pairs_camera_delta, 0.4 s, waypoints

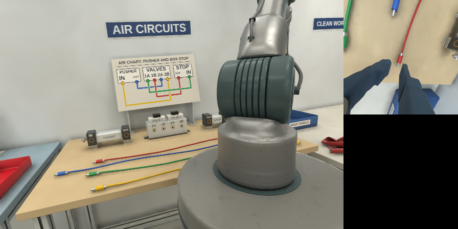R 473 20 973, -2 85 53, -29 -51 81, 23. Base. Camera 1230, -8 -97 -24

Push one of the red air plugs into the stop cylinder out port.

position x=-7 y=+15 z=+10 | base forward=+0 left=+0 turn_left=+0.0
